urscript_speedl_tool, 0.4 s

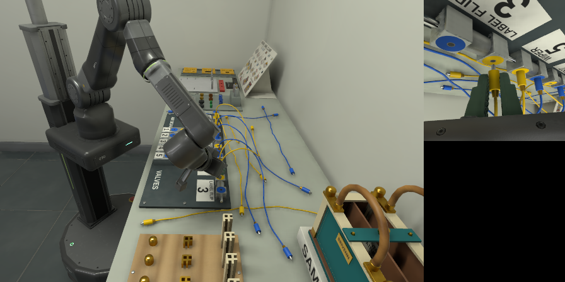R 41 499 628, 44 71 55, -78 0 63, 12. Camera 570, 2 53 85, 100 -4 0

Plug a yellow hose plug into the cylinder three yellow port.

speedl(in_tool([0.002, 0.000, 0.003, 0.00, 0.00, 0.00]), a=5)
rq_move(254)
